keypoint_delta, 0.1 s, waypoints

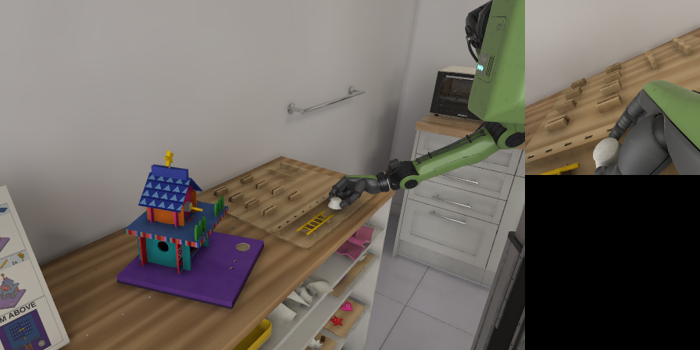R 243 518 1034, -70 50 -50, -59 -2 81, 19, tips 15 22 124, 15 69 126, 6 43 68, -10 41 61. Base. Camera 1439, 1 39 92, 100 -3 0

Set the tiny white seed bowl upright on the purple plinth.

R501482500492500509508500487t500506499i500495499m500500500r500500500 B500500500
